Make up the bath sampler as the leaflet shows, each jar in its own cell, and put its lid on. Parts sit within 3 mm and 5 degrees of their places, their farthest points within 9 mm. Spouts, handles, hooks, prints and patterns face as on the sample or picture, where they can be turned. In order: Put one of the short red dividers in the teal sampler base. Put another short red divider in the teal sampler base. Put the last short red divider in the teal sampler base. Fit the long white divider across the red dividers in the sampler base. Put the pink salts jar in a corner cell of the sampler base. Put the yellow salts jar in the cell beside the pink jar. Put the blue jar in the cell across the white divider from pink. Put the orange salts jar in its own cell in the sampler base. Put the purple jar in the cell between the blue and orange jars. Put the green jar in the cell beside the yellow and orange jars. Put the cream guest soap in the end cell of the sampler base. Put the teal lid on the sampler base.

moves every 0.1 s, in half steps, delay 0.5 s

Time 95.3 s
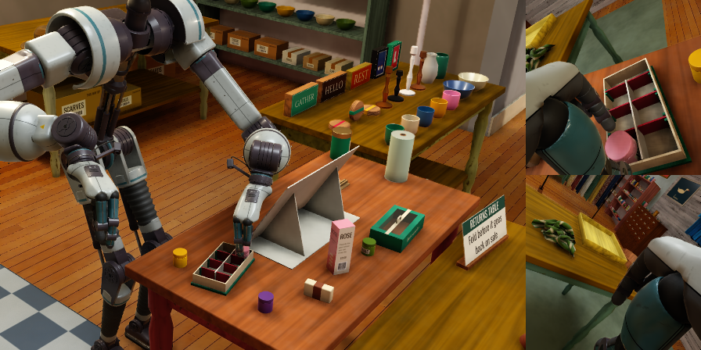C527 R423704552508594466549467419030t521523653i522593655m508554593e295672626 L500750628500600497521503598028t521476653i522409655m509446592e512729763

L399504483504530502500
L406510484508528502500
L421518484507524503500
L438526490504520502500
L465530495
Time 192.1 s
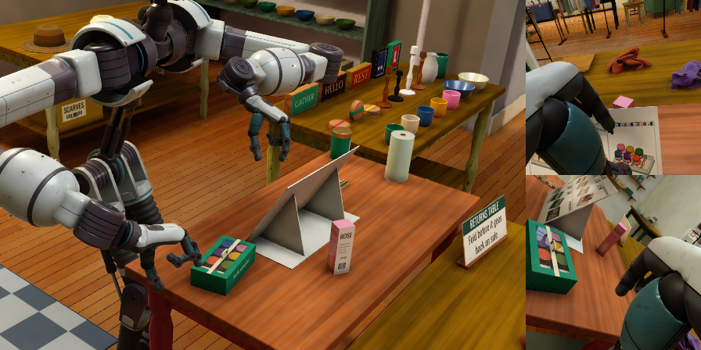C527 R463729558532594508579469552056t521506653i521610654m509554593e331656585 L515696657504591459406517528029t521476653i522408655m509446592e559665777

hold
hold
hold
hold
hold
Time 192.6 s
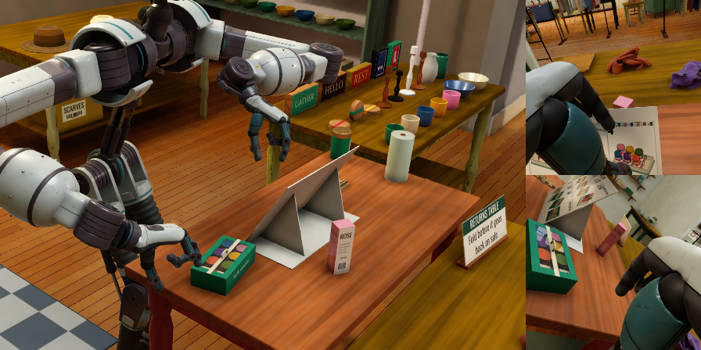C527 R463729558532594508579469552056t521506653i521610654m509554593e331656585 L515696657504591459406517528029t521476653i522408655m509446592e559665777

done
